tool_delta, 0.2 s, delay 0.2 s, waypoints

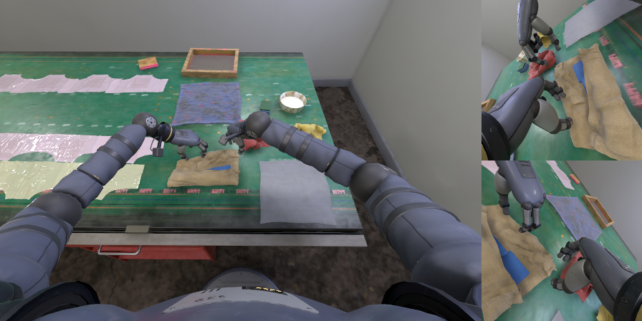R -17 584 477, 0 100 0, -50 0 86, 46, tips 15 16 125, 24 77 125, 7 78 126, -10 40 66, -21 39 59. L -182 620 456, 3 100 1, -95 3 -32, 46, tips 15 -16 124, 23 -77 125, 6 -78 125, -10 -40 66, -22 -39 60. Base. Head 0 55. Camera 1504, 0 82 57, 100 0 0

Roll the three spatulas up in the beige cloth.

R500500500500500500501t500500500i500500500m500500500r500500500l500500500 L500500503t500500500i500500500m500500500r500500500l500500500 B500500500
